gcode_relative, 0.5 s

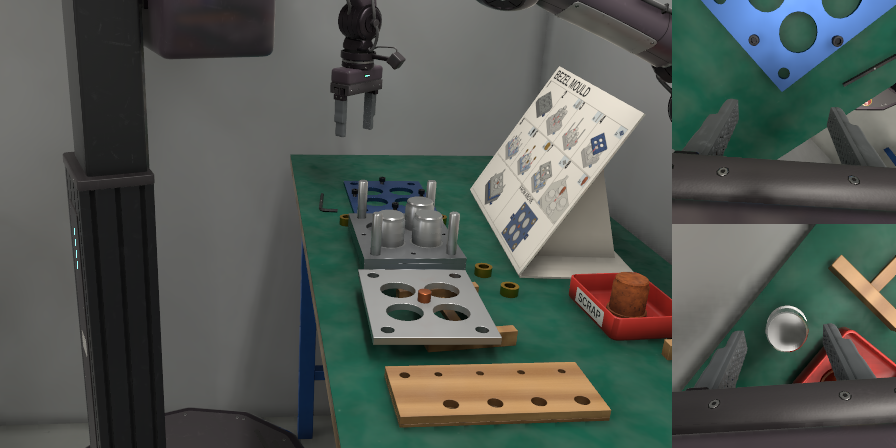R 602 -565 96, 12 -26 -96, -90 -43 1, 68. L 403 139 128, 0 0 -100, -91 -42 0, 80. Base. Camera -295 -1177 488, 42 83 -36, 90 -44 4

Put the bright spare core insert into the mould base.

T1 G91 G1 X-0.1 Y-1.1 Z-9.0 A0.1 B-0.1 C0.0 S68.5
